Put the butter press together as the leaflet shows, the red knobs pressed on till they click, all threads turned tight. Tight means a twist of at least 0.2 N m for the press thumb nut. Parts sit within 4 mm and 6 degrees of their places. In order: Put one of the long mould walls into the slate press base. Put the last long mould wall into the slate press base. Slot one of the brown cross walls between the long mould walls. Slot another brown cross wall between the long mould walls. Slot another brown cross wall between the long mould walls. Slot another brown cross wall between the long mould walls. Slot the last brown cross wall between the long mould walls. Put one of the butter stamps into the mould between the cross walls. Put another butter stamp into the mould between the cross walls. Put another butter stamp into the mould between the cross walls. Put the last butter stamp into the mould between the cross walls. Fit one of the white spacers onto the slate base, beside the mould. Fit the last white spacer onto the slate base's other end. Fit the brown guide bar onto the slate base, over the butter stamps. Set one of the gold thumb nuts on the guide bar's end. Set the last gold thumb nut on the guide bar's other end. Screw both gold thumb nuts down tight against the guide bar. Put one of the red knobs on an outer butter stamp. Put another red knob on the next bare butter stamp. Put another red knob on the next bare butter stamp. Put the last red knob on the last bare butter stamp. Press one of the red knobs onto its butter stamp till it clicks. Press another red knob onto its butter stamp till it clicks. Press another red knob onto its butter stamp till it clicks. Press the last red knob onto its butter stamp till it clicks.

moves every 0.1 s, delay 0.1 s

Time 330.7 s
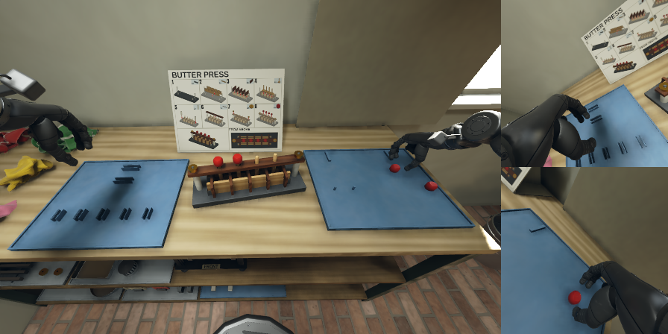C545 R623610363500600500481500598044t515518625i524576626m506576626r490540566l478539559e623557263 L404565327500600500516500401036t515479624i524428626m507428625r490460566l479461559e362549247 E506537

hold
R499499499
hold
R499499499
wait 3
R500509500
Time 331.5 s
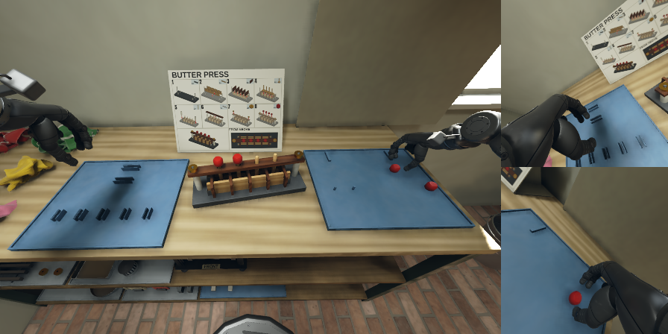C545 R623610363500600500481500598044t515518625i524576626m506576626r490540566l478539559e623557263 L404565327500600500516500401036t515479624i524428626m507428625r490460566l479461559e362549247 E506537

R500518500t500505500i500495500m500496500
R500521500t500507500i500493500m500494500
R500513500t500507500i500493500
R500506499t500506499i500492499m500494499
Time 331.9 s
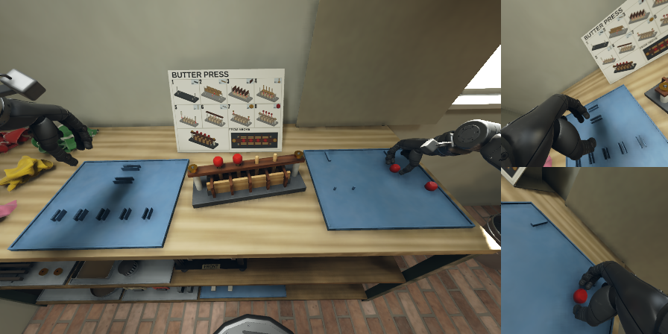C545 R623617363500600500481500598032t515524625i524570626m506571626r490540566l478539559e623561263 L404565327500600500516500401036t515479624i524428626m507428625r490460566l479461559e362548247 E506537

Rt500505500i500492500m500494500
Rt500504500i500493500m500495500
Rt500504500i500494500m500495500
Rt500499500i500499499m500494500
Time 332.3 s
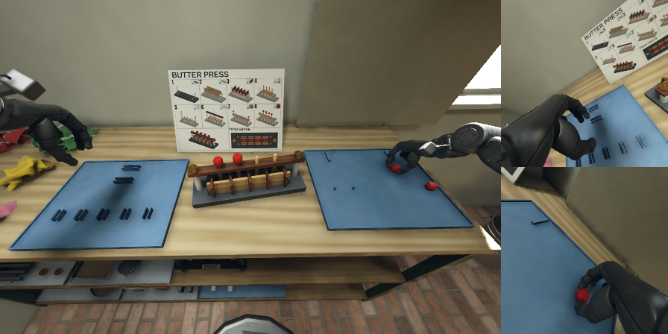C545 R623618363500600500481500598023t514527625i524563626m506566626r490540566l478539559e623561263 L404565327500600500516500401036t515479624i524428626m507428625r490460566l479461559e362549247 E506537

Rt501503499i499496499m500499499
Rt501509498i499495499m500498499r500500499l501501499
Ri499495499m500499499r500500497l501500497
Rt501508498l501500497
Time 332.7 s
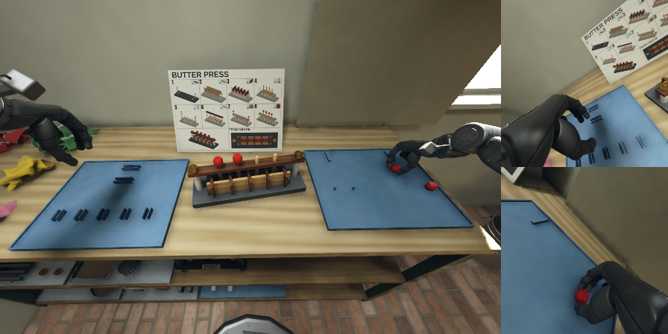C545 R623618363500600500481500598022t514527625i524562626m506565626r490540565l479539558e623561263 L404565327500600500516500401036t515479624i524428626m507428625r490460566l479461559e362549247 E506537

Rm500498499r500500497l500500497
Rr500500497
R499494499l500501498
R499485499r500501498
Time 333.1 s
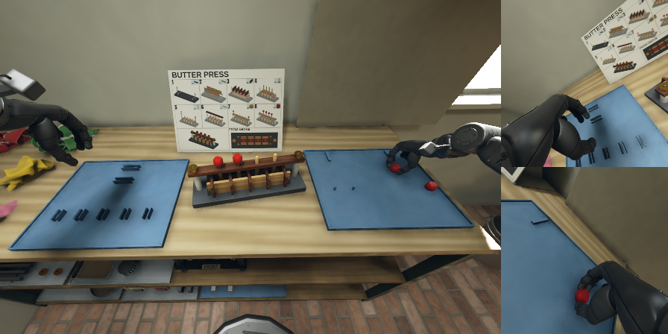C545 R623618363500600500481500598021t514527624i524562626m506565625r490540561l479539555e623561263 L404565327500600500516500401036t515479624i524428626m507428625r490460566l479461559e362548247 E506537

R499469500l500501499
R497454500r500501499l500501499e501480499
R491445499r500501498e501476500
R483444497t501508499e501476498
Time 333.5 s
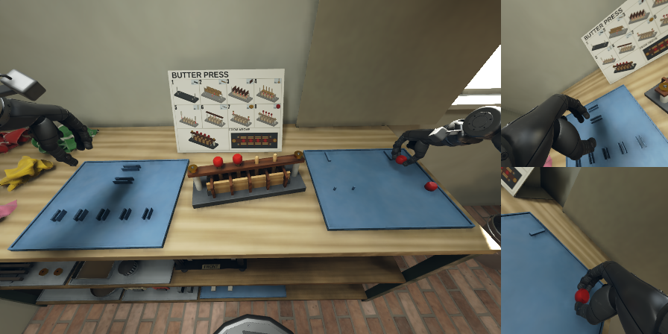C545 R621602364500600500481500598021t514527624i524562626m506565625r490541560l478541554e624554263 L404565327500600500516500401036t515479624i524428626m507428625r490460566l479461559e362549247 E506537

R473449496m500497499
R463457495r500501499l500500499
R455465495t502509498i499494498
R450473494
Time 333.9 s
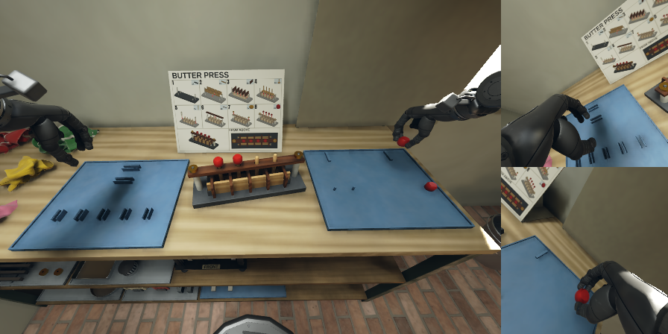C545 R609585362500600500481500598021t514527625i524562626m506565625r490542558l478541553e624548262 L404565327500600500516500401036t515479624i524428626m507428625r490460566l479461559e362549247 E506537

R447480494e495488506
R443487494e493489509
R443491494500501500500e491491512
R443494493e490493513
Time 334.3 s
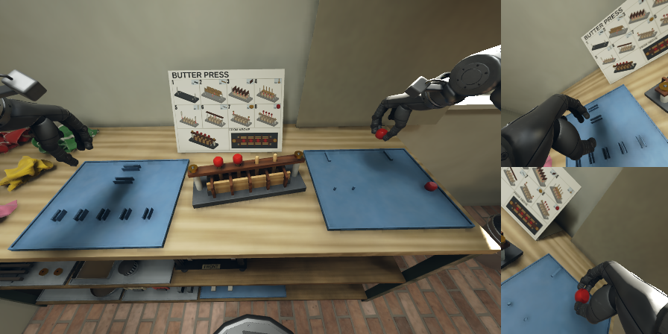C545 R585578360500600500482500598021t515527625i524562626m506565625r490542558l478541553e621543266 L404565327500600500516500401036t515479624i524428626m507428625r490460566l479461559e362548247 E506537

R443496493e487492516
R443496493e485491517
R443497493e482492520
R443498493e479492522
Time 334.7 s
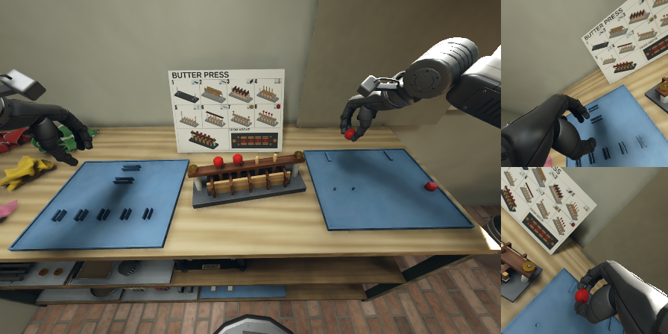C545 R561576358500600500482500598021t515527625i524562626m506565625r490542558l478541553e615539273 L404565327500600500516500401036t515479624i524428626m507428625r490460566l479461559e362549247 E506537

R443497493e476492523
R443496493e473490523
R444497493e470489523
R443498493
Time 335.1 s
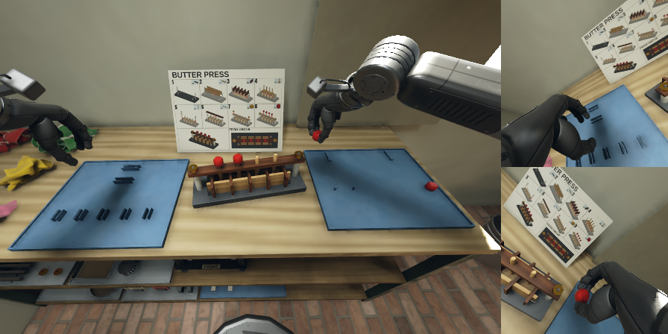C545 R537576355500600500482500598021t515527625i524562626m506565625r490542558l478541553e604535282 L404565327500600500516500401036t515479624i524428626m507428625r490460566l479461559e362549247 E506537

R444498493
R444498493
R444501493
R445505493e456494519
